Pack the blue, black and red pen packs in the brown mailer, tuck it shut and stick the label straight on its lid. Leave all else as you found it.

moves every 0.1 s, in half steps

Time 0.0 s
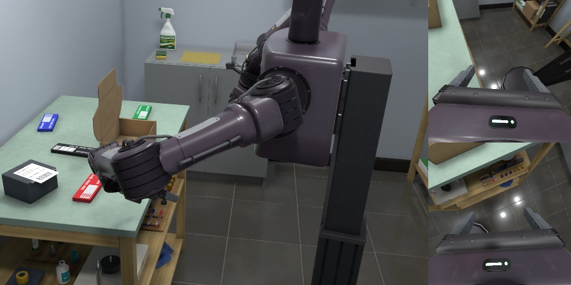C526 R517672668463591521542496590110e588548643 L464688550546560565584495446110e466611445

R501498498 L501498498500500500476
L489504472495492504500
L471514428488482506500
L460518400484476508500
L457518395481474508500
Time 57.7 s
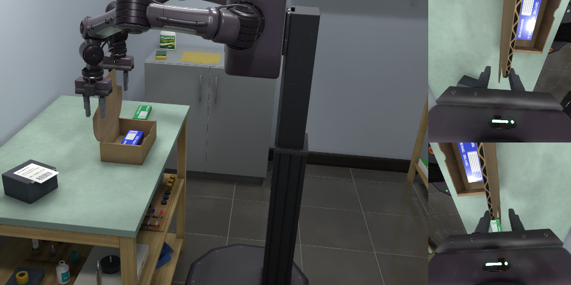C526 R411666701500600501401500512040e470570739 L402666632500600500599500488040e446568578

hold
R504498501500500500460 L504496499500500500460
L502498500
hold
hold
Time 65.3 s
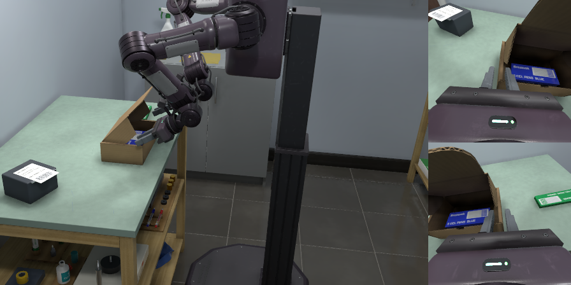C526 R446683693413548511515505599024e469588735 L436688631416553509508496600024e446593583

R503474575499506496540e505468517 L488482431502484487540
R492476569502510498540e502474514 L486478446502480489540
R479474565502516498540e504482509 L487472450504478487540
R457464565500526500540e513476528 L489462449511478482540
R436460560498534502540e531476559 L489456453516478479540
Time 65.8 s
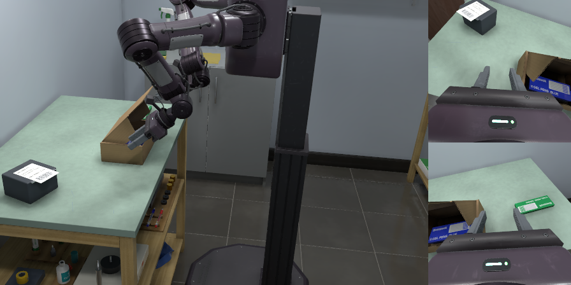C526 R441676712416551521526505596068e470581741 L432681614423564498489491599051e450580565

R425464556498538500532e546496575 L491454463518478478540
R421470545495534495500e544508565 L495456474518478478540e562476405
R414484522490526488500e516494520 L498458488516478477540e559514420
R410500488485516482500 L500460498514478475540e528518462
R413514457482506477500e476482468 L502460510513478473500e495494507
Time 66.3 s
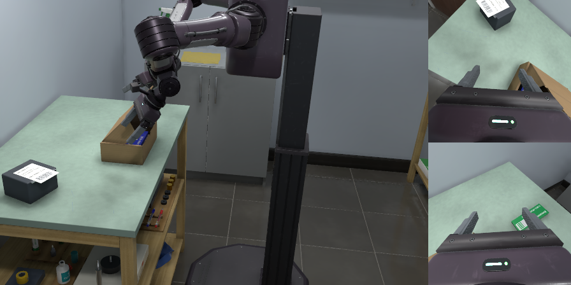C526 R418670720430560539553507585100e477578751 L431669609440580495466480592095e464576544

R422528441477496474500e478500469 L504464524511478474500e475472529
R434534437477492472500 L509464537509478474500e469466542
R442528437477488474500 L512460547509478472500e471456544
R463528444479484473500 L514462546509478472500e477448543
R481522449481480475500 L514462544509478472500e483448542
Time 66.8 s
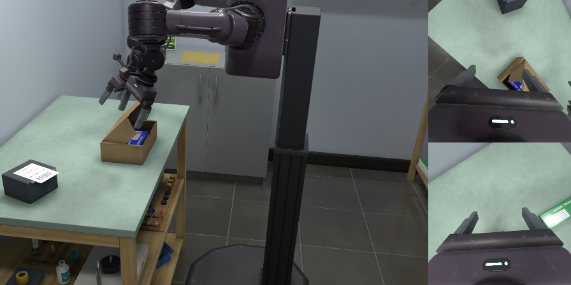C526 R400678705445580522550510586100e471579742 L433660617462592495444481581107e458566554

R489516453483480475500 L514462546509480472500e488452537
R496516456483478475500 L514462546511480472500e494458534
R501516461485478474500 L512462547511478472500e496462531
R505514462486478476500 L512464545511478472500e496466531
R507512462486478476500 L512468545509480472500
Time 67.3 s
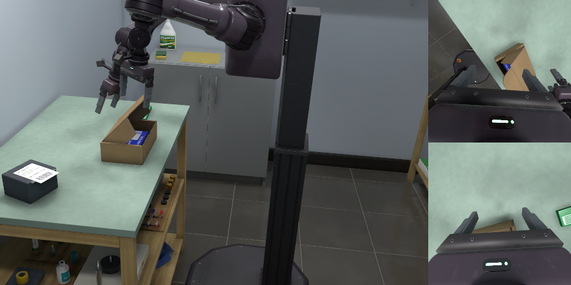C526 R398684691466594498533514594100e469581738 L436649630491600500424493564107e456554563

R507510462488476476500 L510474543510478474500
R508510464487476476500 L508484543507478472500
R510510464487478474500 L506492542507478472500
R510510466485478474500 L506498542507476472500
R509508470488480480500 L505504540505476473500
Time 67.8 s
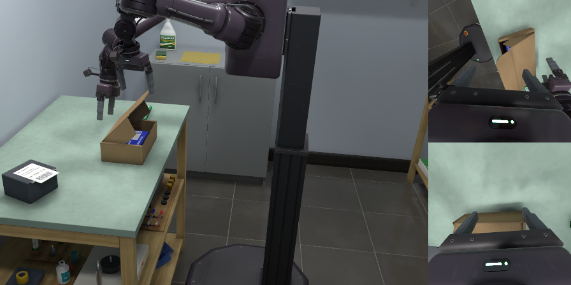C526 R400687681493598481515520597100e465585726 L437645642517598508412511546107e452556569

R507502484494490491500 L503510538503478473500
L501516538504478475500
R505498503500500500500 L501520540504476475500
L501522538503476473500
L499524537503476473500
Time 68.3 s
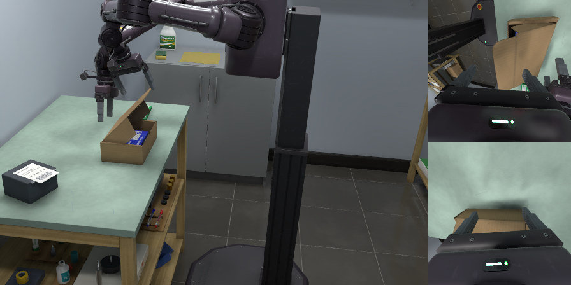C526 R400688679498598478511522597100e464586722 L436649652536592517409531528107e447564578

L497524537503476473500
L497524537503476473500
L502532532503480481500
L513550516502488500500
L525562502502496512500
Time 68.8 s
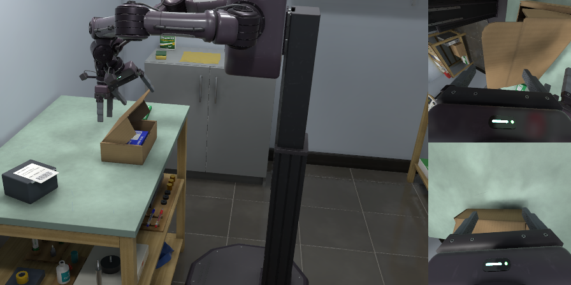C526 R400688679498598478512522597100e464586722 L436659661550582528413549511107e445576583

L535556494502500512500
L537544493501500508500
L533540494501500508500
L526532495501500508500
L516516497
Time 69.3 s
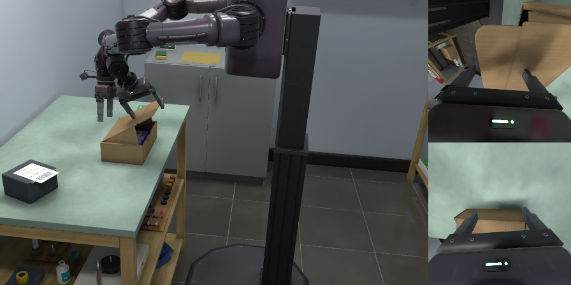C526 R400688679498598478512522597100e464586722 L444672660542586530409540511107e446583577

hold
hold
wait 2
R504496501
R506496501
hold
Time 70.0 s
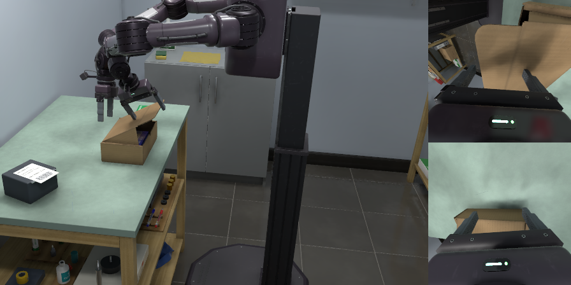C526 R400688679498598478511522597100e464586723 L444672660541586530409540511107e446583576

hold
hold
R515536491 L496508499498500502500
R527570483498500500500 L487516498499498506500
R530560484 L484512501501498516500
R523530492 L484504501503500526500
